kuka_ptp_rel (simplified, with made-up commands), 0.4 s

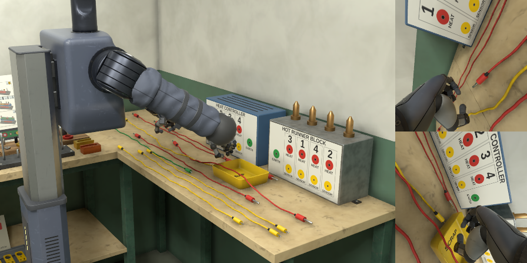R joints 57 9 -87 90 13 -93 55, 532 1 912, 13 -45 -88, 96 28 0, 6, tips 17 32 107, 18 62 108, 6 43 74, -10 40 66, -21 39 59. L joints 76 67 -116 106 16 -61 67, 503 445 893, 0 52 -86, -100 -1 0, 13, tips 17 -27 107, 17 -67 108, 6 -43 74, -10 -40 66, -21 -39 60. Torso joints 791. Base. Camera -403 -1475 1542, 46 84 -29, 87 -49 0

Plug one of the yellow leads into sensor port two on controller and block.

R: PTP_REL {A1 -1.22, A2 -8.63, A3 -1.37, A4 -10.81, A5 -1.16, A6 3.71, A7 0.56}
R: GRIP(5.8)
L: PTP_REL {A1 -0.19, A2 1.41, A3 0.15, A4 -0.77, A5 0.54, A6 0.26, A7 0.55}
L: GRIP(12.5)
